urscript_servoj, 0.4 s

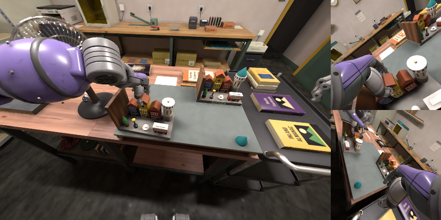R joints 119 106 -74 114 110 -80 -18, 330 -421 271, -1 -1 -100, 87 50 -2, 46, tips 15 16 124, 23 78 126, 7 77 125, -10 40 66. L joints 105 47 -82 127 54 -81 69, 466 87 168, 3 -1 -100, -98 20 -3, 37, tips 15 -20 124, 24 -72 126, 6 -72 125, -10 -42 56. Torso joints 478. Base. Head 0 49. Camera 140 0 466, 66 0 -75, 0 -100 0
servoj([2.0837, 1.8487, -1.2840, 1.9943, 1.9274, -1.3981, -0.3224]) # right
rq_move(132) # right
set_thumb([0.015, 0.016, 0.124]) # right
set_index([0.023, 0.078, 0.126]) # right
set_middle([0.007, 0.077, 0.125]) # right
set_ring([-0.010, 0.040, 0.066]) # right
servoj([1.8404, 0.8206, -1.4369, 2.2156, 0.9432, -1.4087, 1.2103]) # left
rq_move(158) # left
set_thumb([0.015, -0.020, 0.124]) # left
set_index([0.024, -0.072, 0.126]) # left
set_middle([0.006, -0.072, 0.125]) # left
set_ring([-0.010, -0.042, 0.056]) # left
set_torso([0.478])
set_base([0.000, 0.000, 0.0000])
set_head([-0.0015, 0.8487])

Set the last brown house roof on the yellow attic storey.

servoj([2.0726, 1.8303, -1.4461, 2.1251, 1.8500, -1.2767, -0.2907]) # right
rq_move(131) # right
set_middle([0.006, 0.078, 0.125]) # right
set_ring([-0.010, 0.040, 0.065]) # right
servoj([1.8343, 0.8196, -1.4405, 2.2136, 0.9401, -1.4067, 1.2108]) # left
rq_move(133) # left
set_thumb([0.015, -0.014, 0.124]) # left
set_index([0.024, -0.078, 0.126]) # left
set_middle([0.006, -0.079, 0.125]) # left
set_ring([-0.010, -0.042, 0.058]) # left
set_torso([0.480])
set_base([0.000, 0.000, 0.0001])
